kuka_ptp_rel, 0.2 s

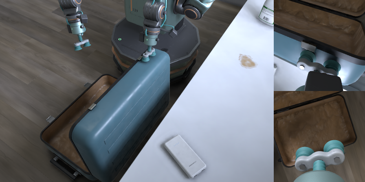R joints 148 4 33 95 10 -37 109, 577 -23 530, 24 33 -91, 97 -10 22, 40. L joints 159 26 41 130 52 -21 -93, 448 217 497, 31 9 -94, -95 7 -31, 0. Torso joints 58. Camera 1071 583 1145, -53 -36 -77, -56 83 -1

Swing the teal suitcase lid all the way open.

R: PTP_REL {A1 5.16, A2 1.75, A3 -2.98, A4 7.88, A5 2.14, A6 8.01, A7 -1.35}
L: PTP_REL {A1 1.40, A2 12.04, A3 -3.84, A4 0.00, A5 0.86, A6 0.85, A7 -8.96}
SET_torso({t1 1.0})
